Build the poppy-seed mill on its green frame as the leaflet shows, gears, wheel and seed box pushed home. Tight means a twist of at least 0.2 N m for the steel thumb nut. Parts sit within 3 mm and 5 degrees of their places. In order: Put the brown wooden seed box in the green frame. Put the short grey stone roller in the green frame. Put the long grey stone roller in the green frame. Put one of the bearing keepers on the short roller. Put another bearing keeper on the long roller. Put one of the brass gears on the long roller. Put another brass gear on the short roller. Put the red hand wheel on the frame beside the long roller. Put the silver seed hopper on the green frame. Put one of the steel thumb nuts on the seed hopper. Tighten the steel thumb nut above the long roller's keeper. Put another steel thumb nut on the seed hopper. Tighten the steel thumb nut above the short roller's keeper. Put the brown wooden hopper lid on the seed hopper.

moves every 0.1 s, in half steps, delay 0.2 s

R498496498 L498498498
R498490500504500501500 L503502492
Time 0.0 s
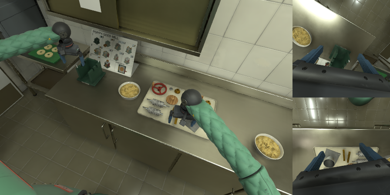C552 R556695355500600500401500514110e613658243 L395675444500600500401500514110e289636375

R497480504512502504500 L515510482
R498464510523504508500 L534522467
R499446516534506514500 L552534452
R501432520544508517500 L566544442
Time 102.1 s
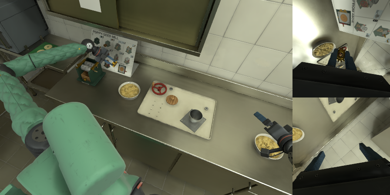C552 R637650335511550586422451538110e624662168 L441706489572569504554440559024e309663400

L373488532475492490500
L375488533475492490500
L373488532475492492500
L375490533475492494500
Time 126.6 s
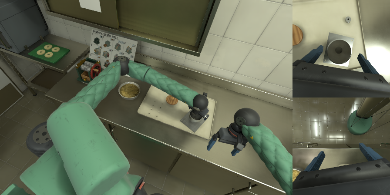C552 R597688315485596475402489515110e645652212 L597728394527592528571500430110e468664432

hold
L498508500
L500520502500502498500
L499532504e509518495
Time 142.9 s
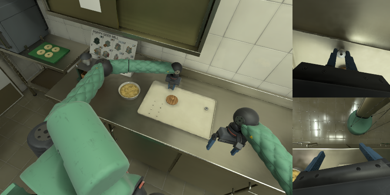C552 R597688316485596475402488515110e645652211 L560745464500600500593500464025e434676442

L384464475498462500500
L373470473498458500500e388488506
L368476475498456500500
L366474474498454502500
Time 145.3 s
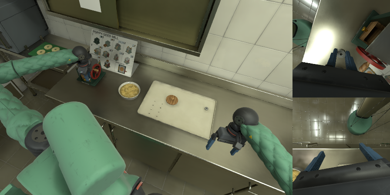C552 R596688316485596475402489515110e645652211 L400713453501600499500501600025e295659380

L417482586502466500500
L435486587500474502500
L456492582500480502500
L475494569502484500500
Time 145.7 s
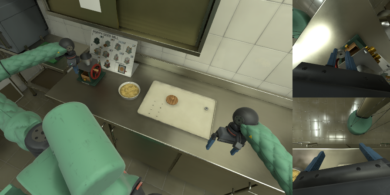C552 R596688316485596475402489515110e645652211 L380710469501600499474501597025e294659378

L490496547502490500500
L501498531502494500500
L508498515
L507498505
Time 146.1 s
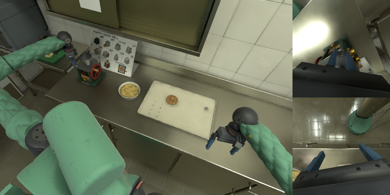C552 R596688316485596475402489515110e645652211 L375710483501600499464501593025e297660384

L506498499
hold
hold
hold
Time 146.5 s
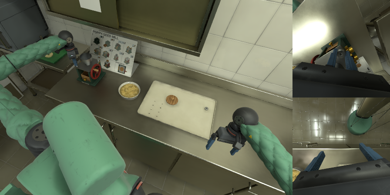C552 R596688316485596475402489515110e645652211 L376710484501600500463501593025e298660385

hold
hold
L505496497
L505496495
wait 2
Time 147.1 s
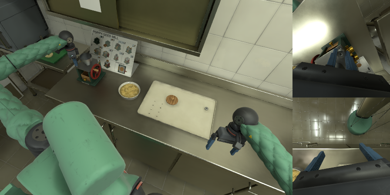C552 R596688316485596475402489515110e645652211 L377710484501600500463501593025e298660385

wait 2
L499498496502500502500
L499502496
L501506496
L501508496
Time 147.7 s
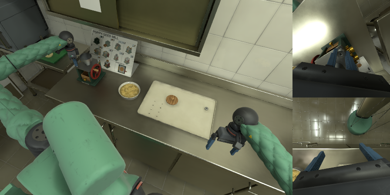C552 R596688316485596475402489515110e645652211 L376711484500600500463500593025e298660385

L501508496
L501508496
L501506496
L503504496
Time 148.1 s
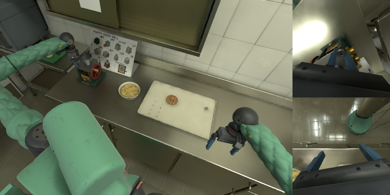C552 R596688316485596475402489515110e645652211 L376713484499600501463499593025e298660385

hold
hold
hold
L503502496500546500500
L501502496500590500500
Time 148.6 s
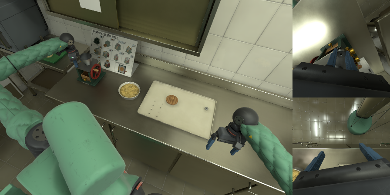C552 R596688316485596475402489515110e645652211 L376714484499600500463499593025e298660385

L501502496500606500500
L501502496500612500500
L503502496500610500500
L503502496500612500500
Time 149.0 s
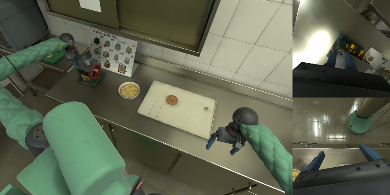C552 R596688316485596475402489515110e645652211 L376714484500600501524499597025e298660385

L503502496500612498500
L503502496500612498500
L501502494500612500500
L501502494500610500500
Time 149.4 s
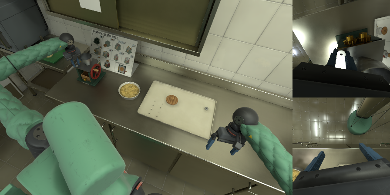C552 R596688316485596475402489515110e645652211 L376714484501600500587499549025e298660385

L501502494500608498500
L503502496500612498500
L501502496500612498500
L501502496500612498500
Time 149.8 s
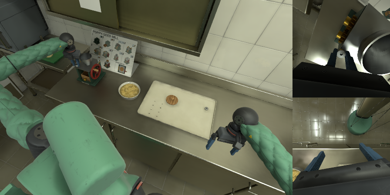C552 R596688316485596475402489515110e645652211 L376714484501600500596499472025e298660385

L501502494500610500500
L501502496500610500500
L501502496498610500500
L501502496500610500500
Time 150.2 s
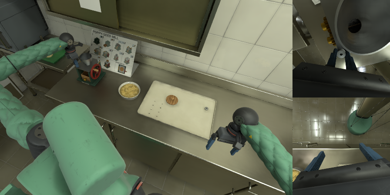C552 R596688316485596475402489515110e645652211 L376714484501600500545499411025e298660385

L501502496500610500500
L501502496500610500500
L501502496500612500500
L501502496500612500500
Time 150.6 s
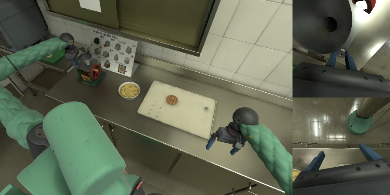C552 R596688316485596475402489515110e645652211 L376714484500600499477499403025e298660385

L501502496500610500500
L501502496500610500500
L501502496500610500500
L501502496500610500500
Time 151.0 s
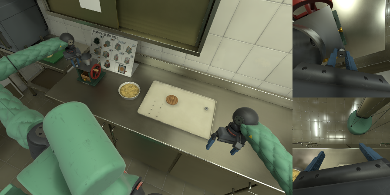C552 R596688316485596475402489515110e645652211 L376714484500600499409500459025e298660385

L501502496500600500500
L501502496500588500500
L501502496500560500500
L501502496500528500500
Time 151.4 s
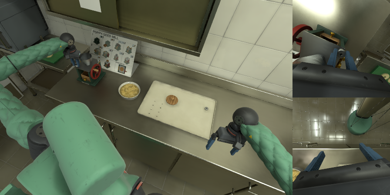C552 R596688316485596475402489515110e645652211 L376714484499600499406500533025e298660385

hold
hold
L501502496500456498510
L503500496500410498500
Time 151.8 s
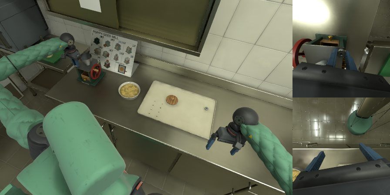C552 R596688316485596475402489515110e645652211 L376714484499600500414500550025e298660385

L503500496500392498500
L500500498500390500500
L498496498500390500500
L501496496500392500500
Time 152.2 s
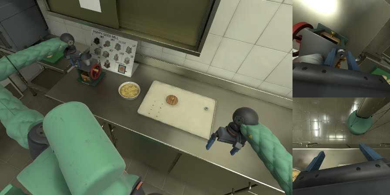C552 R596688316485596475402489515110e645652211 L377715484500600500400500490035e298660385

L503496496500390500500
L502498498500390500500
L500498498500390500500
L501498496500390500500
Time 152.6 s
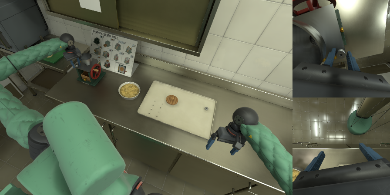C552 R596688316485596475402489515110e645652211 L376715484500600499438500422035e298660385

L501496496500392500500
L500496498500390500500
L500496498500390500500
L501496496500392500500
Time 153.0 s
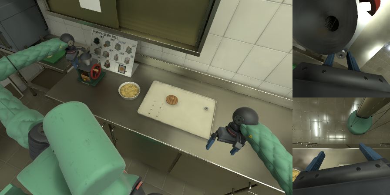C552 R596688316485596475402489515110e645652211 L376715484500600499514499401035e298660385

L501496496500390500500
L500496498500392500500
L500496498500392502500
L500496498500390502500
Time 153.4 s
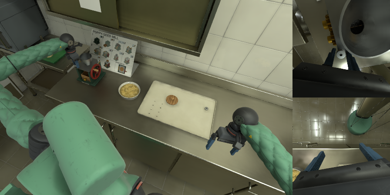C552 R596688316485596475402489515110e645652211 L376715484501600499581499442035e298659385

L501496496500390500500
L501496496500392500500
L501496496500390500500
L500496498500392500500
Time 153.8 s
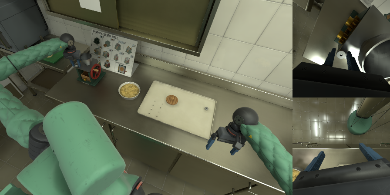C552 R596688316485596475402489515110e645652211 L376715484501600499598499519035e298659385

L500496498500390500500
L501496496500390500500
L501496496500390502500
L500496498498392502465
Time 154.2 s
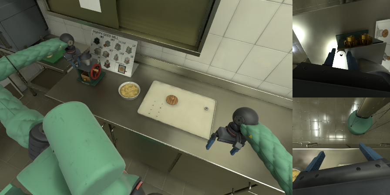C552 R596688316485596475402489515110e645652211 L376715484501600500555500584035e298659384

L500496498500446500500
L500496498500532498500
L501496496500592500500
L501496496502610500500
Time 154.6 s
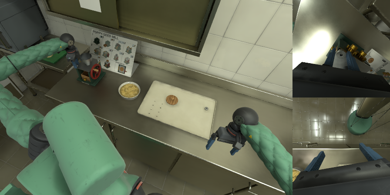C552 R596688316485596475402489515110e645652211 L376715484500600500506500600026e298659385

L501496496500610500500
L501496496500610500500
L501496496500610498500
L501496496500608500500
